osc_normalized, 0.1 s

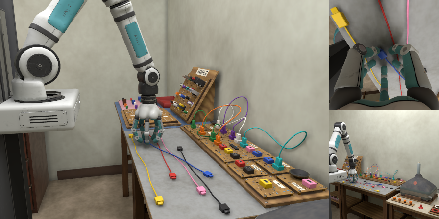R 423 119 23, -1 1 -100, 34 -94 -1, 44, tips 0 -30 146, 29 -10 147, 18 24 147, -18 24 146, -29 -9 146. Base. Camera 237 -888 373, 24 95 -22, 97 -24 0

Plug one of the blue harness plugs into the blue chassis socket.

[0.000, 0.001, -0.012, 0.000, 0.000, 0.000, 0.43, 0.000, 0.000, 0.000, 0.000, 0.000, 0.000, 0.000, 0.000, 0.000, 0.000, 0.000, 0.000, 0.000, 0.000, 0.000, 0.000, 0.000, 0.000]
